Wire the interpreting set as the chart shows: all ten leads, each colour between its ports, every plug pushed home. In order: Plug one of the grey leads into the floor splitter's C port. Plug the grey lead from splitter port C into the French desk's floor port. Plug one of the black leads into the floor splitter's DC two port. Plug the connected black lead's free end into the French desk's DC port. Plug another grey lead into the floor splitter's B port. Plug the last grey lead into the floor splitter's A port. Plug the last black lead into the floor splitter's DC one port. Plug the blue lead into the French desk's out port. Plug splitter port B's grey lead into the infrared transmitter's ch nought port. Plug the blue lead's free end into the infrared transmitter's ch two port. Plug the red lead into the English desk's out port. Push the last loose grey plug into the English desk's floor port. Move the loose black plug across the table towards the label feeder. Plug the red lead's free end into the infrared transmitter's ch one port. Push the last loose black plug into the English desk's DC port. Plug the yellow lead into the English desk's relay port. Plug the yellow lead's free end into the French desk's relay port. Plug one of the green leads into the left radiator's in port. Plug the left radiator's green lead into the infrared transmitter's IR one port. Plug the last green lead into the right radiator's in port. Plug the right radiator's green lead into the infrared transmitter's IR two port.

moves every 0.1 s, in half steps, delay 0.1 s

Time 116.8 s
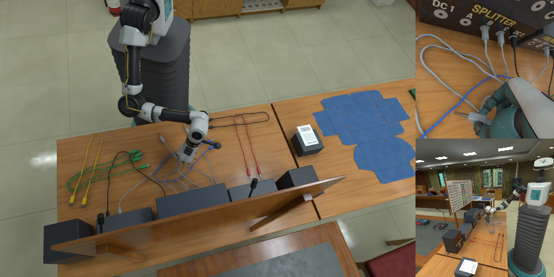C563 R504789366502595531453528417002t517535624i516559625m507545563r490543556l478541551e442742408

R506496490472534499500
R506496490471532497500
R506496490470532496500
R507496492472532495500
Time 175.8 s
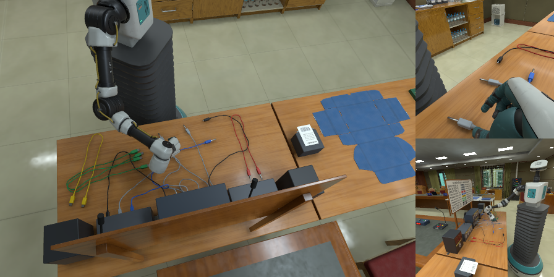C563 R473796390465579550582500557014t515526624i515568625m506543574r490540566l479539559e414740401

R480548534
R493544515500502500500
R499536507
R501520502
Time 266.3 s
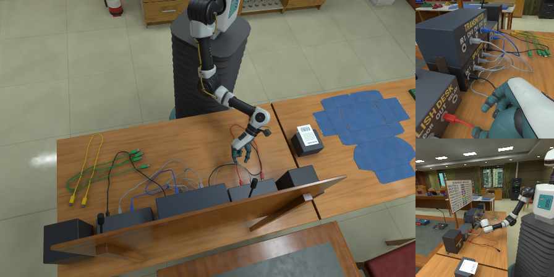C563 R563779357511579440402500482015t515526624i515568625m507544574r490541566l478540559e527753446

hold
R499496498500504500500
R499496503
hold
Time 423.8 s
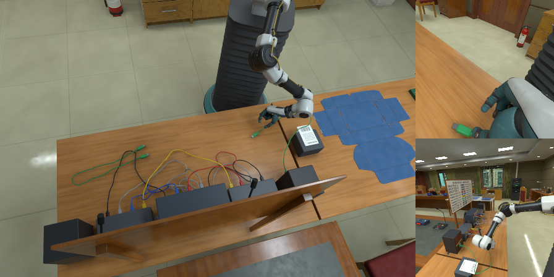C563 R602787417464588469435500576015t515526625i515568625m506544574r490540566l479539559e579703446

hold
hold
hold
hold
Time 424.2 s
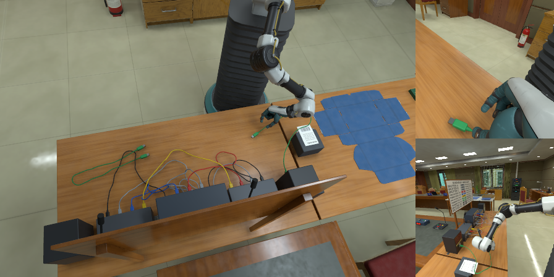C563 R601788416465588470435500576015t515526625i515568625m506544574r490540566l479539559e579703445

hold
hold
hold
R497498499
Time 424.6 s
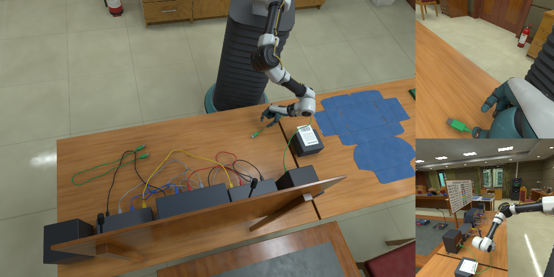C563 R601788417464588469435500576015t515526625i515568625m506544574r490540566l479539559e580702445

R490510494500502500500
R481524485
R469544476500506500500
R466554471500506500500
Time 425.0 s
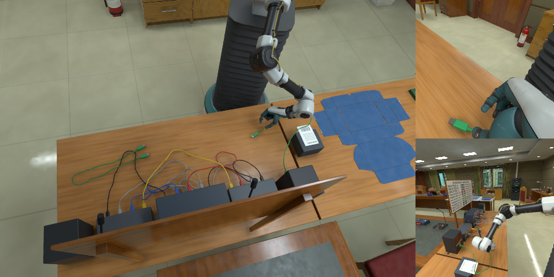C563 R599791414464588470435500576015t515526625i515568625m506544574r490540566l479539559e578710449

R472556479
R483550489
R494540497498500501500
R498532501
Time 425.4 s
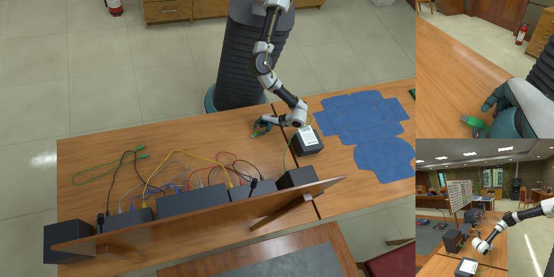C563 R594802410464589471438500578015t515526625i515568625m506544574r490540566l479539559e581724456

R502518504
hold
hold
hold
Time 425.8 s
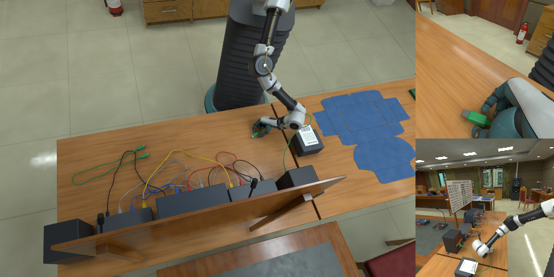C563 R594805410463588471438500578014t516526625i515568625m506544574r490540566l479539559e583727458

Rt499505500i500495500
hold
Rt499506500i500495500
Rt498506499i500495500
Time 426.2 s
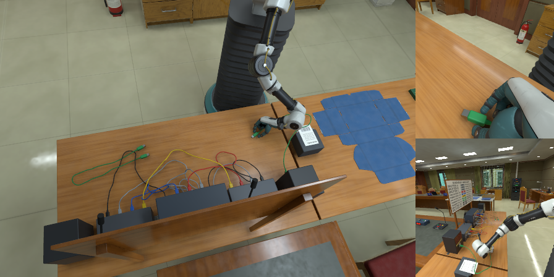C563 R594805410463588470438500578009t517529625i515563625m506544574r490540566l479539559e583727458

Rt498507499i500495500
Ri500495500
Rt499501500i500498500
Rt500505498i501494498m500500499r500500499
Rt500511496i502490496m500500497r500500497l500500498
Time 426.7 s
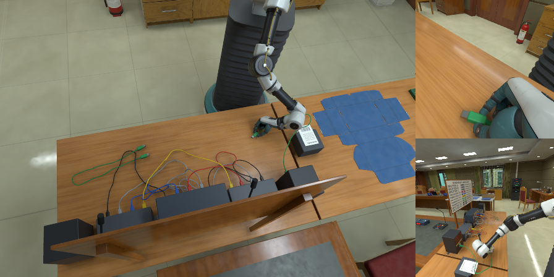C563 R594805410463588471438500578005t516532625i515560626m506544574r490540566l479539559e583727458

Rt500514495i502487495
Ri502489496m500500497r500500497l501500497
Rt500513496m500500497r500500497
Rm500500497r500500497l501501498
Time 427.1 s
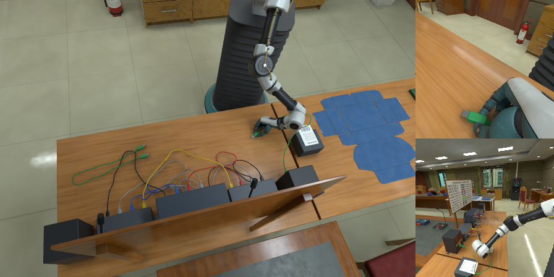C563 R594805410463588471438500578004t516533624i516559625m506544570r490540562l479539556e583727458

Rm500500497r500500497l500500498
hold
R499494503t501516495i502485495m500500497r500500497l500500498
R499476503t502527489i504475488m500500497r500501498l500501498
R505454502t503533485i506469484m500500497
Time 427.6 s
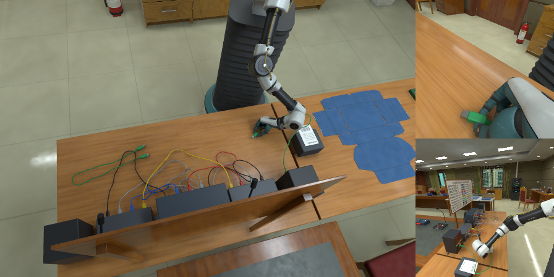C563 R594805410463588471438500578003t516533624i516559625m507544566r491540558l479540553e582726457

R527432503500500496500t502526489i504475488m500500497r499501498l500501498
R554426507497500490500t504526489i504474488m500501498
R580428509495500487500t504529487i505471485r499501499l500501499
R599434510494500485500t505532485i506468483r500502499
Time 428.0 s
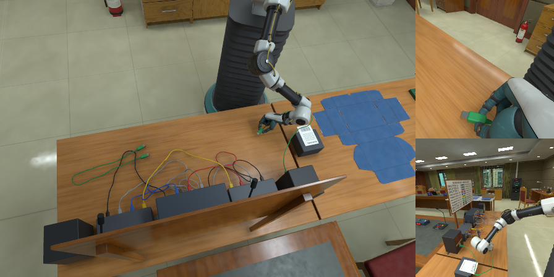C563 R602792411468589469437505578003t516534624i516559625m507545563r490541557l478541551e580712449

R606438510495502482500
R609438511495502482500t504530487i506471486
R602442511495500482500t503525490i504476489m500500499l500501499
R592446509496500484500t503521492i504479491
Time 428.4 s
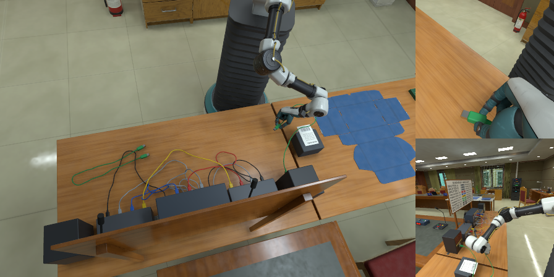C563 R623782412478591466439514578003t516534624i516559625m507545563r490543556l478542551e586710447

R571458509496500489500t503518494i503482493
R549470507498500492500t502514495i499484494
R528484505t503516495i499483493
Rt504515495i501485494
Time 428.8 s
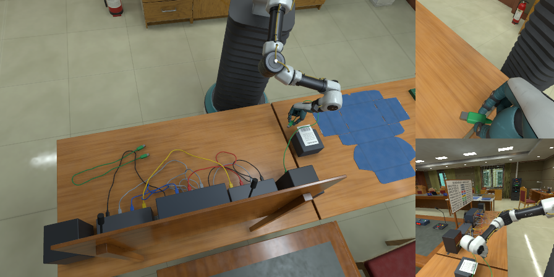C563 R634776413483592464440519578003t516534624i516559625m507545562r490543556l478542550e591714448

Rm500500501
hold
hold
hold
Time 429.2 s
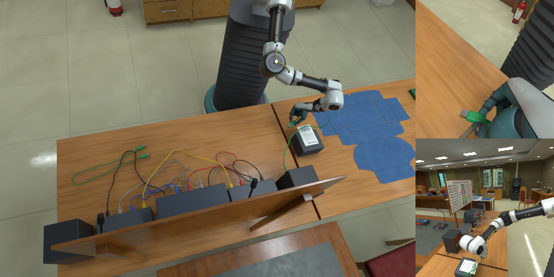C563 R634776413483592464440519577004t518533624i517559625m507545563r490543556l478542550e591714448

hold
hold
hold
B499499499
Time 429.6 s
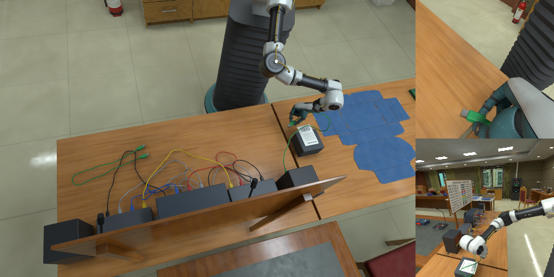C563 R634776413483592464440519577004t518533624i517559625m507545563r490543556l478542550e591714448

B497497496
B494493491
R496496502 B491489485
B487484480
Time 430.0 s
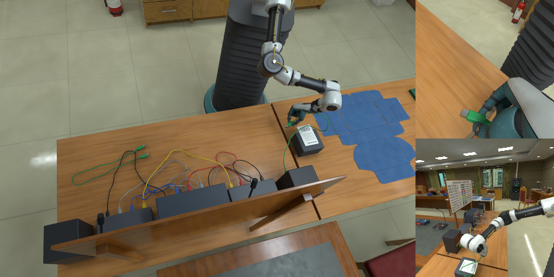C563 R626776410482592465442519579004t518533624i517559625m507545563r490543556l478542550e585714446

B484481476
B481477472
B479475468
B477473465
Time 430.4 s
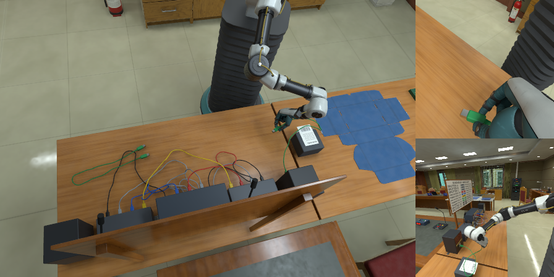C563 R607776402480592466448519583004t518533624i517559625m507545563r490543556l478542550e567714441

B475471462
B473469460
B471467458
B471467457
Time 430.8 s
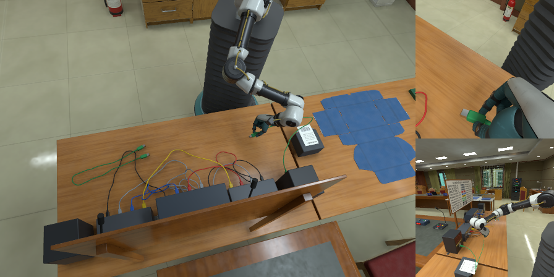C563 R576776392476592468457519588004t518533624i517559625m507545563r490543556l478542550e541714436

B470466456
B471467457
B472468458
B473469459
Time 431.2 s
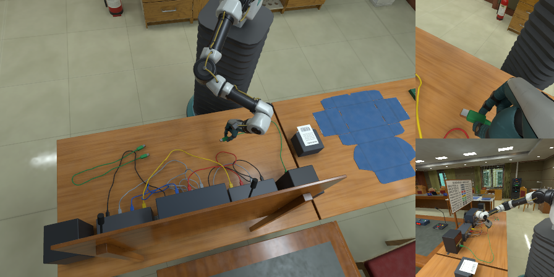C563 R540776386473592472469519593004t518533624i517559625m507545563r490543556l478542550e511714433

B475471462
B476472465
B478475468
B481478472
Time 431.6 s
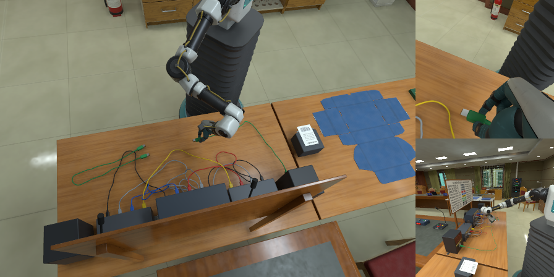C563 R510776385470592475478519596004t518533624i517559625m507545563r490543556l478542550e486714434

B484481476
R504496503498500501500 B488485481
B491489486
B494493491
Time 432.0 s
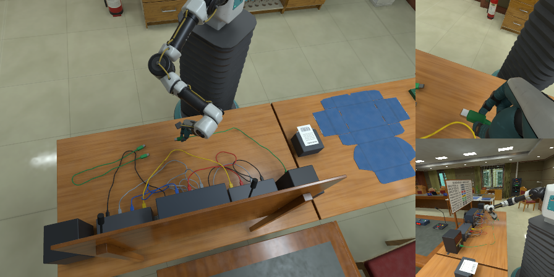C563 R492776385468592476484520597004t518533624i517559625m507545563r490543556l478542550e472714436

B497497496
hold
hold
hold
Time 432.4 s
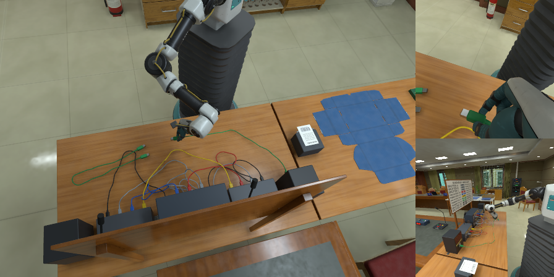C563 R491776385468592476484520597004t518533624i517559625m507545563r490543556l478542550e470714437

hold
hold
R499496503
hold
